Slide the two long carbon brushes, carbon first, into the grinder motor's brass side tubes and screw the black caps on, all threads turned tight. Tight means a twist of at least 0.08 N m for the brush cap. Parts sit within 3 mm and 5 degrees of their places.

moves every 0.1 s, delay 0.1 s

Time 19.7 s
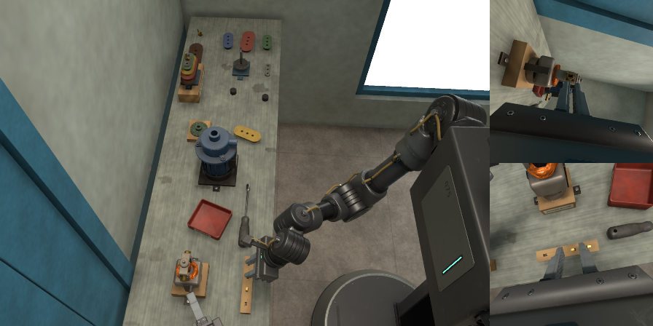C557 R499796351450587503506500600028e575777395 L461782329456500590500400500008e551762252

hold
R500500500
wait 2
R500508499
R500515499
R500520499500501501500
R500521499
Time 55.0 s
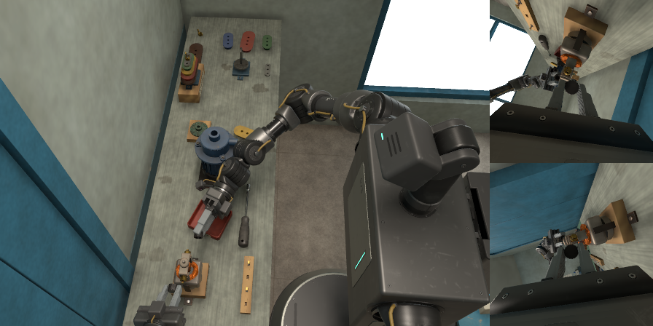C557 R464780369452511413512599506024e543754470 L451775331515547587402518507025e493737237

R503505497494502499500
L502500500
hold
L500500500500500500500
hold
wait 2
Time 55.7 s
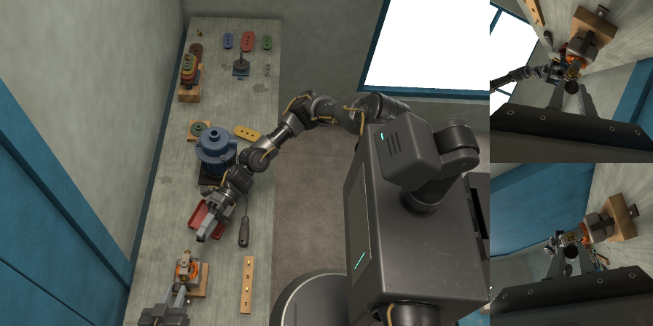C557 R465782368450506413513599499024e547759467 L453776331516542589403523507025e495740236

R495501497 L502505502
R489501494 L503511504
R484501491 L504516506
R483502490 L504516507
R485502491 L504513507
R490501491 L503508508
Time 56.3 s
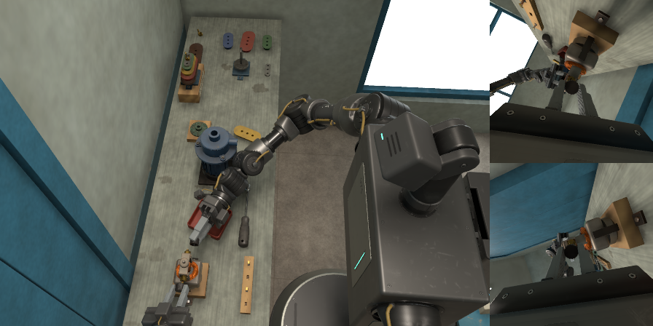C557 R459783365451506413513599499024e542760463 L455781334516542589403523507025e496743238

R495500492 L502504508
R498500492 L502501507
R499500494 L501500506
R500500495 L500500505
R500499496 L501501504
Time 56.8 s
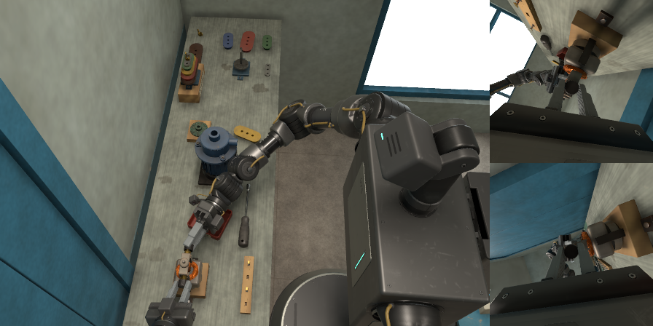C557 R456783361450506413513599499024e539762460 L455783337516542589403522506025e496745240

R500499497 L501501504
hold
R501500499
hold
hold
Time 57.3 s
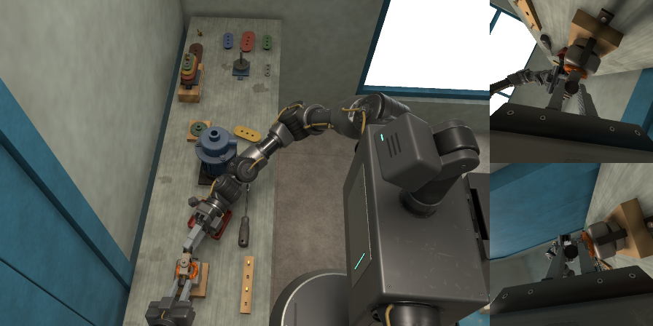C557 R456783360450506413513599499024e539762459 L455783337516542589403523507025e495744241

R501500499498499476500e490488507 L500501504502500524500
R502501499496499452500 L500501504504500548500
R502501499495500439500 L500501504505499561500
R503501499495500438500 L500501504505500562500
R503501499495500437500 L500501504505500563500
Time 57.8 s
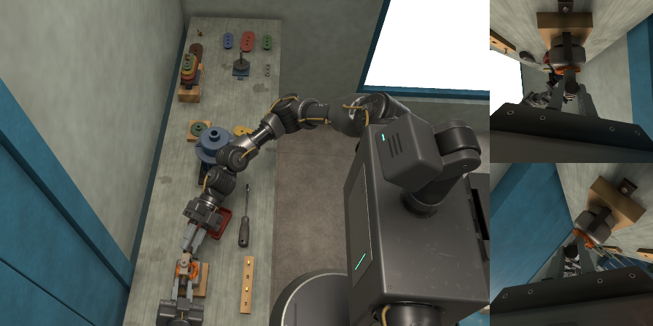C557 R456783360462530413569572495024e532756461 L455783337489540591408461506025e505750232

R504501499495500438500 L500500504504500562500e536525491
R504500499495500438500 L499500504504500562500e530523499
R504500499495500437500 L500500504504500563500e523522508
R504500499495500436500 L499500504504500563500
R505499499495500440500e456470456 L500500504504499559500
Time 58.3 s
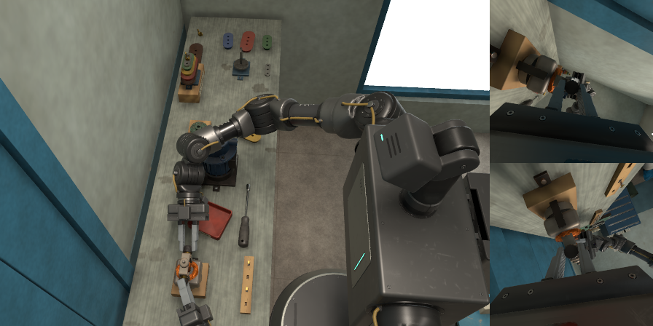C557 R457784360505542409596473493024e512744451 L455783338463503593491400500025e522762227

R503498502497500461500e471475473 L500500502502499539500
R503499504499500484500 L500500500500499517500
R503499505 L500500499
hold
hold
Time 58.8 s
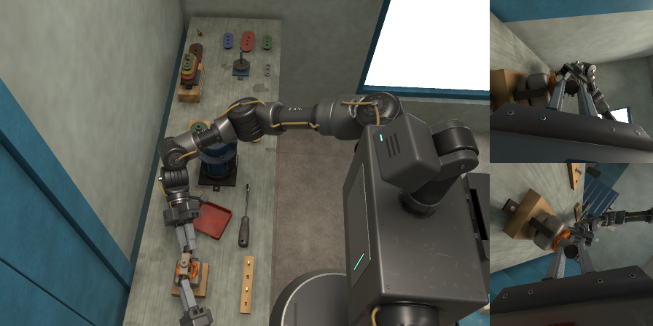C557 R457783360522532408575434495024e500735440 L455783338466484593536407497025e523766232

R501499501500500500500
hold
hold
hold
R501499500
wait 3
R501499500500500500510 L500500499500500500510
R501499500500500500508 L500500499500500500508
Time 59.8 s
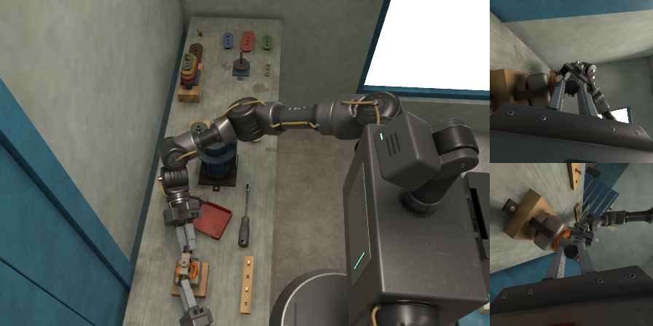C557 R457783360522533408574433495024e500735439 L455783338466484593536407497025e523766232

hold
R500500500
R500501500500500505500 L500500501499500495500
R501502502502499525500e520515523 L499500501498500474500
R501501504504499547500 L500500501496500453500
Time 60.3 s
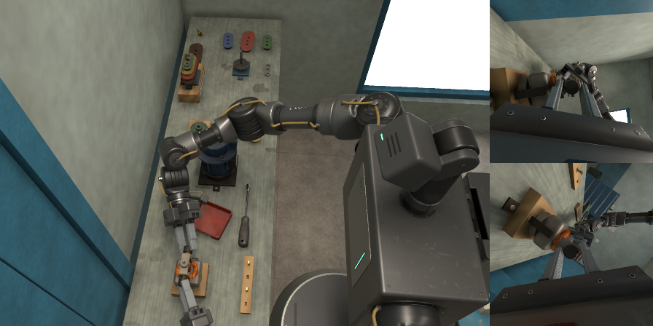C557 R458784359521534408578438495032e500736440 L455783337465487593531405498033e523766232

R499499505504500561500 L502500501495500440500
R499498503504501563500 L502500501495500438500
R498499500504501564500 L500501500495500436500
R497499499504500564500 L500501500495500436500
R497499499504500564500 L500501501495500436500
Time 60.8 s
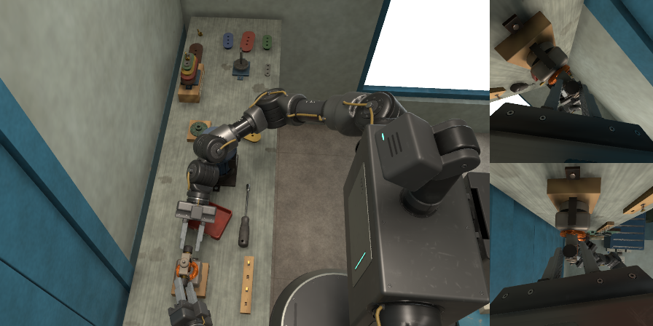C557 R457784360479541411593536494032e519747459 L455783338473528592434425504033e517758227

R498499500504500564500 L501501501495501436500
R499499500504501565500 L501500501495501435500
R499499500504501564500 L501499501495501435500
R499499499504501565500 L502499502495501434500e458471548
R499499499504501561467 L502498502496501439467e459466550
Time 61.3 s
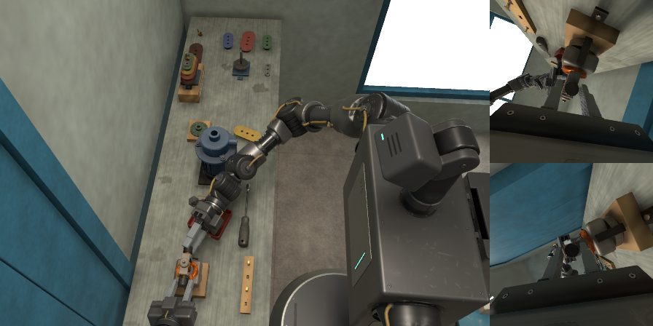C557 R456783360451505413510599500032e537760461 L456784338517542589404526507033e497746239

R500500499503501540500 L499498501497500461500
L498498500498500483500
R501499500500500504500
R501500499500500497500 L500499500500500504500
R501500499498500479500 L500500500502500522500
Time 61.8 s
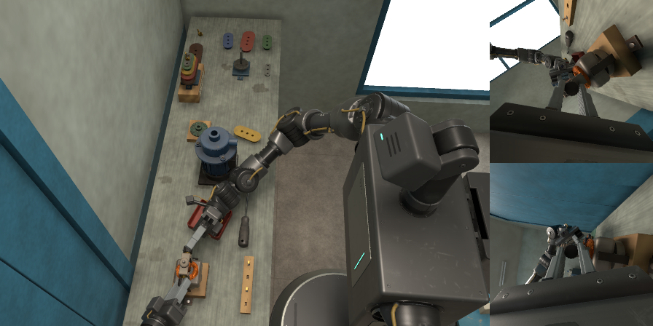C557 R456783360453484413464593503025e538765455 L456783338535532588426567505025e486737254

R501501499497500458500e500487516 L499500500503500542500
R501501499496500444500 L499500500504500556500
R502501499495499439500 L499500500505500562500
R502502499494499437500 L499500500505500564500e537518458
R503501499495500436500 L499499500505500565500
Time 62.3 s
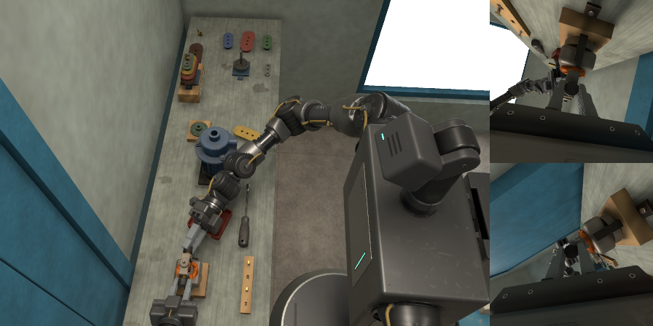C557 R456783360454518413541591497025e536758461 L455784338503543590400493507025e498744236

R503501499495500435500 L499499500505500565500
R503501499495500436500 L500499500505500564500
R504501499495500436500 L500499500505500564500
R504500499495500436500 L501499500505500564500
R504500499495500435500 L501499500504500564500
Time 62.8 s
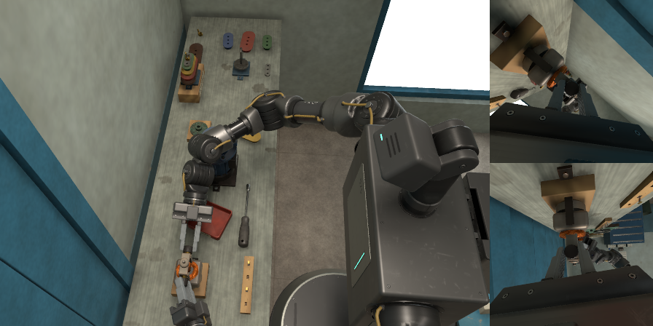C557 R457784360493543410600503493025e517746457 L455783338466516593462407502025e516756226

R505499498495500436510e452471455 L501499500504500564510
R503499499497500453508e466472465 L502500500503499547508
R503499499499500477500 L502500500501499523500
L502501500500500507500
L501500501500500501500
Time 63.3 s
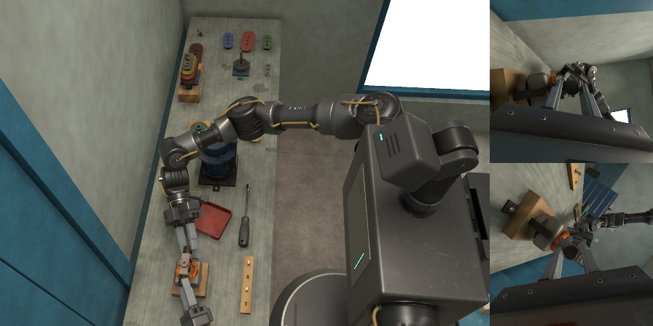C557 R458783360523532408574433495033e500735440 L455783338465484592536407497033e522765232

R499501500502500518500e513511515 L499501501499500482500
R498502500504500542500 L499501501497500458500e496486483
R498500502504500559500 L500500500495500442500
R498498502504500564500 L502499500495500437500
R498499501504500565500 L501500499495500436500
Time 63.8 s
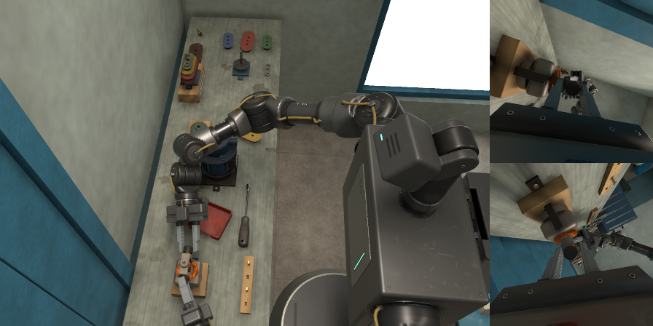C557 R458784359501543410599485494033e509741451 L455783339464509593479402501033e520760227

R497499500504501564500 L500502499495501436500
R497499501504501564500 L500502499495501436500
R498498501504501564500 L500500500495500436500
R499498501504500564500 L501500500495500436500
R500498500505501565500 L501499501495501435500
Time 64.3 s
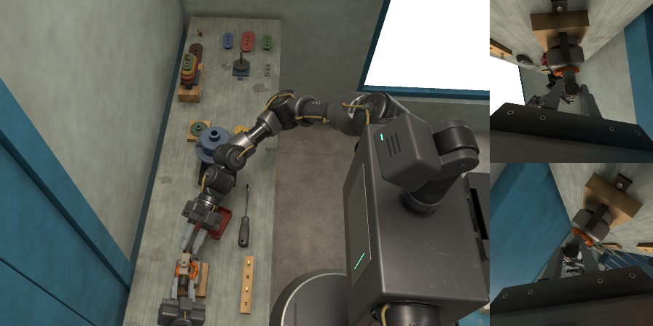C557 R457783359459525412558582496033e529753462 L455784338495542591403475506033e505748229

R499499500505501565500 L501499501495501435500
R499500500504501564467 L502499501495501436467e461473553
R500500501503500548500 L501499501497500452500
R501500500501500523500 L498498501499500477500
R501499500 L500499500
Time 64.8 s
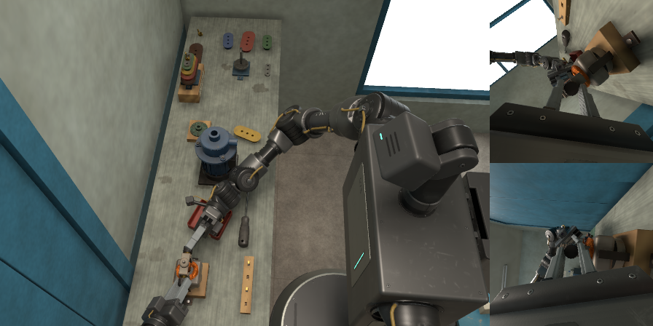C557 R456783360454485413466594502025e537763456 L456783338534533588425566505025e487737250

L500499500500500501500
R501500500499500483500 L500500500501500517500
R501501500497500460500 L499500500503500540500e521512458
R501501500495500444500e495482519 L499500500505500557500
R501501500495500438500 L499500500505500562500
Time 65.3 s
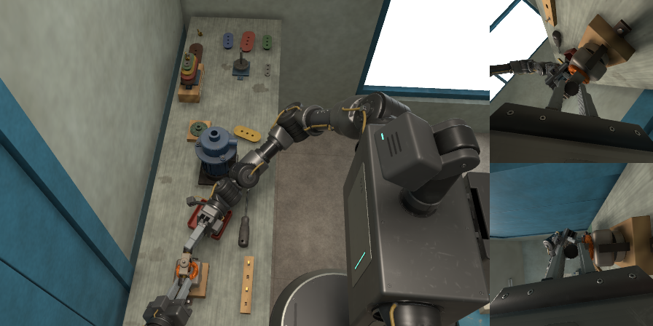C557 R456783360451499413498600501025e538762458 L456783338522541589407537506025e490739245

R502502500495500436500 L499500501505501564500
R502501500495500435500 L499499501505500565500
R503501499495500436500 L500499501505500565500
R503501499495500436500 L500499501504500564500
R503501500495500436500 L500499501504500564500
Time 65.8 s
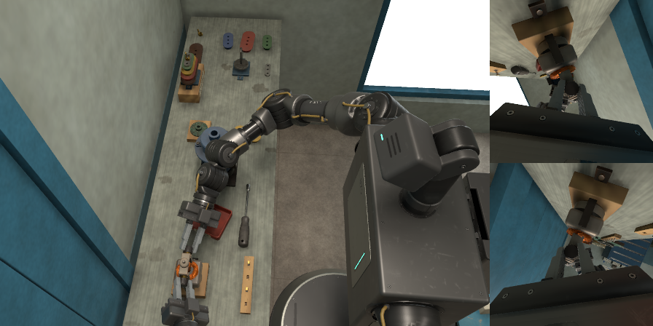C557 R457784360474538411588547494025e525750461 L455783338477532592425434505025e508749227

R504501500496500436500 L500499501504500564500e526525502
R504500500496500436500 L501499501504500565500
R505500499496500436510e455474454 L501499500504499565510
R504499500497500451508e464475461 L502500500503499550508
R502499500499500475500 L502500500501499526500
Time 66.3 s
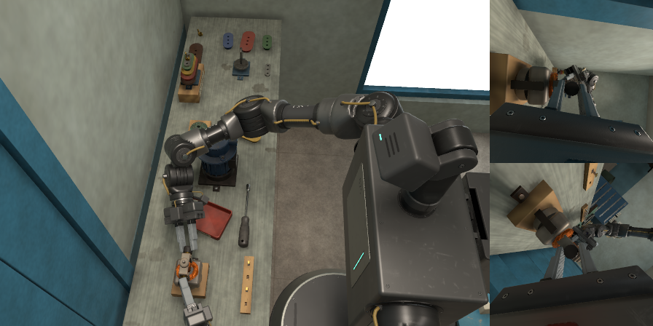C557 R458784359519535408582443495034e504739445 L455783338464489593523403498033e519761229

R500499500
hold
R499501500501500515500 L499501501499500486500
R499502500503500537500 L499501500497500464500
R499501501504500553500 L500500500496500447500
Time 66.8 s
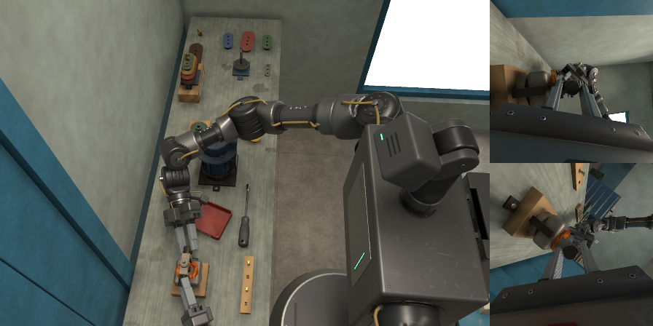C557 R458784359519536409582443495033e501736441 L455783339464489593524403498033e520763231

R499499502504501561500 L502499500495500440500
R498498501504501563500e541517538 L502500500495500438500e475472491
R497499500504501564500 L500501500495500437500
R497499500504500565500 L499502500495500436500
R498499501505500565500 L500501500495500435500
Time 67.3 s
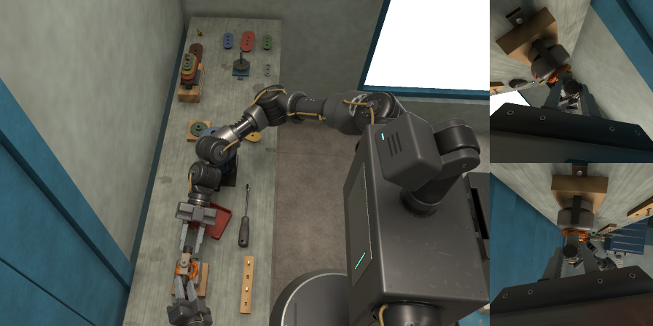C557 R457784359476539411590543494033e519745460 L455783339476531592428430504033e512752225

R499498501505501565500 L501500500495501435500
R499498500504501565500 L502500500495501435500
R499499501504501565500 L501499500495501435500
R499499501504501563500 L501499501495500437500
R500500500504501554467 L501498501496500446467e469479548
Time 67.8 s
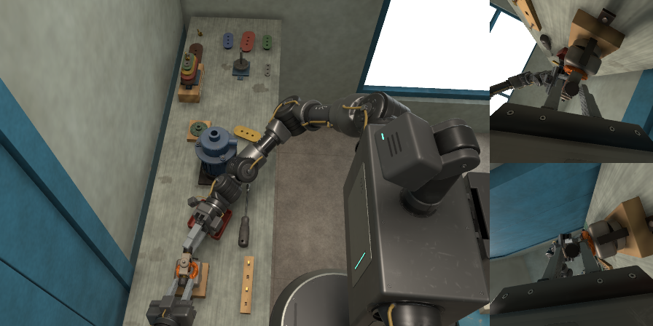C557 R456782359451501413502600500033e535758461 L456784338521541589406534506033e494741239

R500500500502501532500 L500498501498500468500
R501500500
hold
R501499500500500500500
hold
